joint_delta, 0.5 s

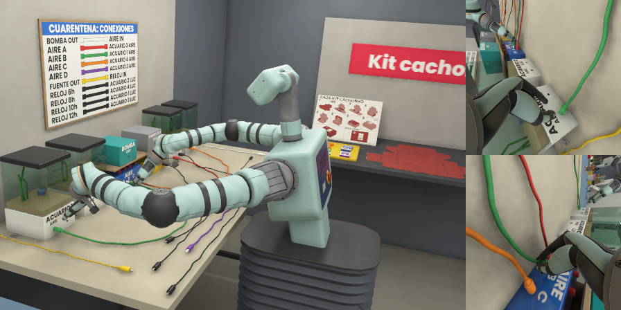R joints 90 44 -76 74 94 -47 -38, 692 -74 850, 58 -17 -80, 3 98 -18, 0, tips 7 33 104, 14 44 104, 6 38 53. L joints 71 72 -53 80 111 -55 -63, 680 342 897, 59 25 -77, -18 97 18, 9, tips 13 -24 104, 13 -55 105, 5 -36 62. Torso joints 166. Base. Camera -148 1313 1501, 29 -91 -30, -94 -33 7

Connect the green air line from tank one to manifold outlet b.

R499507499513483509517500t507513496i502491496m500500500 L499502500503500501501499t500500500i500500500m500500500 B500500500
